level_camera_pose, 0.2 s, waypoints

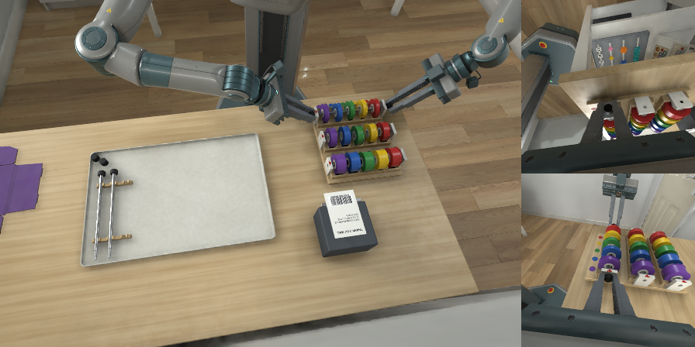R 154 741 547, 77 63 11, 14 0 -99, 18. L 408 742 583, -66 74 -9, 14 0 -99, 19. Base. Camera 786, 2 90 43, 100 -2 0
R539685387577563511514500401018 L602686396434574491514500401019 B500500500

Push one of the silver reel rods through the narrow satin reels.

R539685387577563511514500401000 L600686396434574491514500401000
